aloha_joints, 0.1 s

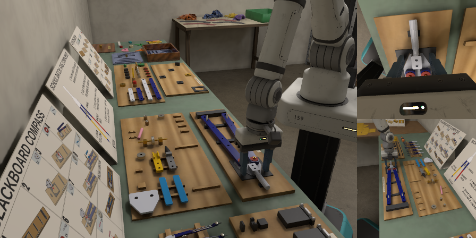R joints 11 34 126 0 20 122, 469 -78 24, 0 0 -100, 73 -69 0, 56. Torso joints 505. Base. Camera 1147 132 511, -74 -50 -44, -55 83 -1
[0.190, 0.587, 2.200, 0.007, 0.356, 2.134, 0.51, 0.505, 0.000, 0.000, 0.000]

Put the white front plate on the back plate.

[0.190, 0.586, 2.199, 0.007, 0.357, 2.134, 0.75, 0.505, 0.000, 0.000, 0.000]
